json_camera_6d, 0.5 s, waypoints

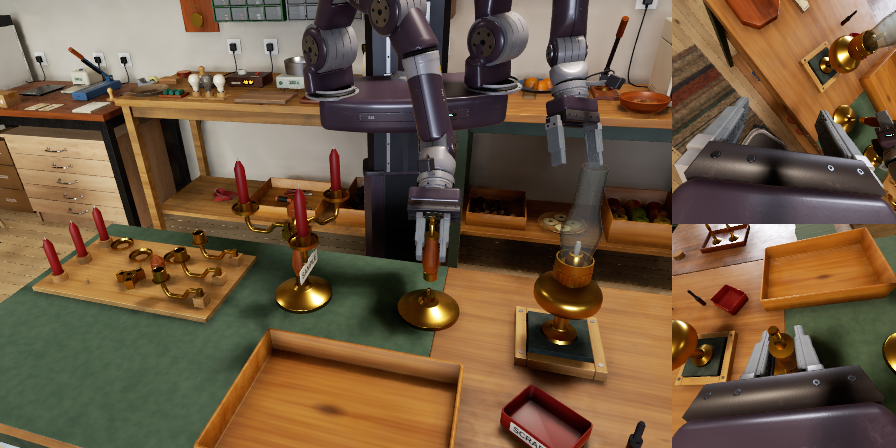R 170 52 885, -14 91 -40, -97 -5 22, 30. L 481 -128 985, 6 100 -7, -91 2 -42, 94. Base. Camera 633, -5 -87 -49
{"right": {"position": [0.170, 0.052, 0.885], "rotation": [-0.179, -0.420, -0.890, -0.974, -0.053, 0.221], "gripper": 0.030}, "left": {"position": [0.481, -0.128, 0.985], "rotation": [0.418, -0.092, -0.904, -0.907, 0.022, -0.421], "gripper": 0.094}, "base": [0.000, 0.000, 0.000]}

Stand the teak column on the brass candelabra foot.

{"right": {"position": [0.169, 0.066, 0.894], "rotation": [-0.178, -0.421, -0.890, -0.974, -0.054, 0.221], "gripper": 0.020}, "left": {"position": [0.481, -0.128, 0.985], "rotation": [0.417, -0.093, -0.904, -0.907, 0.023, -0.421], "gripper": 0.094}, "base": [0.000, 0.000, 0.000]}
